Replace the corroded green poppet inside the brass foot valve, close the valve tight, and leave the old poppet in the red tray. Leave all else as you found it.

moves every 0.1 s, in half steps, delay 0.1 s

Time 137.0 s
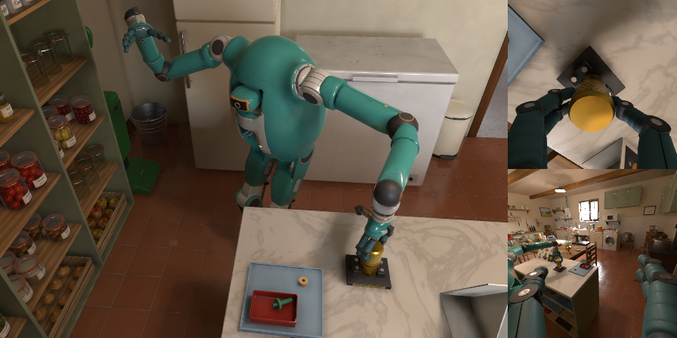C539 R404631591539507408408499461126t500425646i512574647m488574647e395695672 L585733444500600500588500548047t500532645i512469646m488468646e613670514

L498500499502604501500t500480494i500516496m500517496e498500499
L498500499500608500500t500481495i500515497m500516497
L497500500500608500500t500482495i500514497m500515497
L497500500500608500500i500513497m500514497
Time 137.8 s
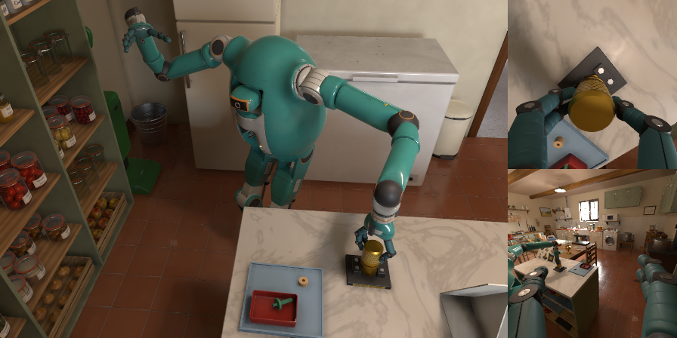C539 R404631591539507408408499461126t500425646i512574647m488574647e395695672 L585733444500600500544500410047t500533645i512469646m488468646e613668513

L497500503500608503500e503504503
L497500503502610501500
L497500503500610500500
L497500503500608500500t500483496i500511498m500512498
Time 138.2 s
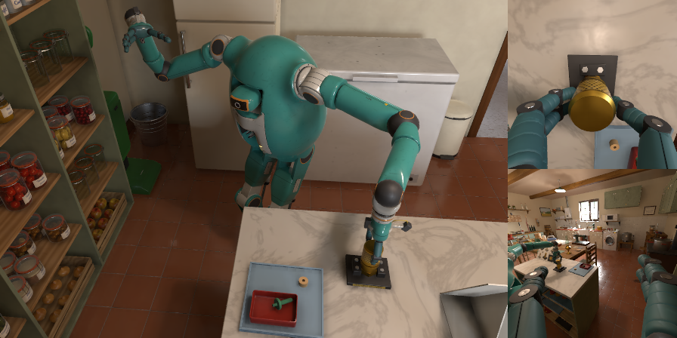C539 R404631591539507408408499461126t500425646i512574647m488574647e395695672 L585733444500600499463500407047t500533645i512469647m488468646e613668513

L497500503502608501500
L499500504503610500500m500511498
L499500504503610500500t500484496
L499502504502610501500
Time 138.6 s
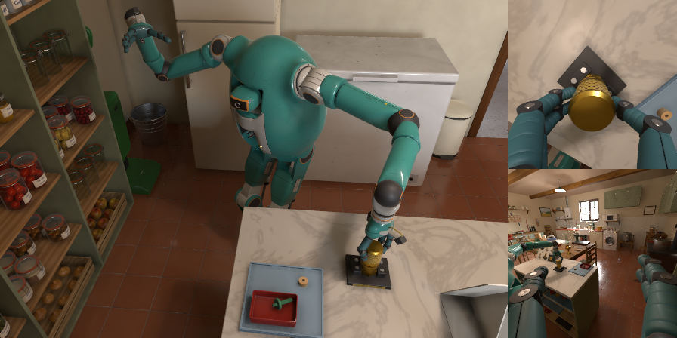C539 R404631591539507408408499461126t500425646i512574647m488574647e395695672 L585733443500600499407500465047t500533645i512469647m488468647e613667513

L499502504500608500500e502506501
L502500504500608500500
L502500504503610500500
L502502504501610498500
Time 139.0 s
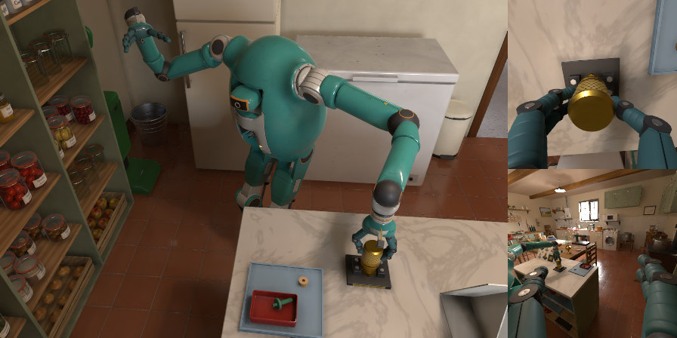C539 R404631591539507408408499461126t500425646i512574647m488574647e395695672 L585733444500600499411500545047t500533645i512469647m488468647e613667513

L502502504500608500500
L503500503502608501500
L502502501503606500500
L502502501501590498500
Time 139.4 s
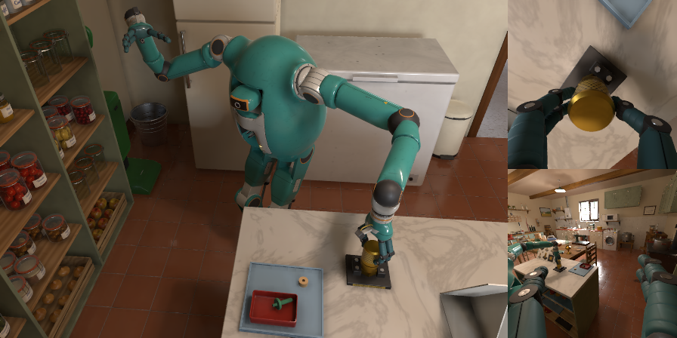C539 R404631591539507408408499461126t500425646i512574647m488574647e395695672 L584733444499600500473500596047t500533645i512469647m488468647e613666513

L502500501500570500500
L502500501500550500500
L502500501500534500500
hold
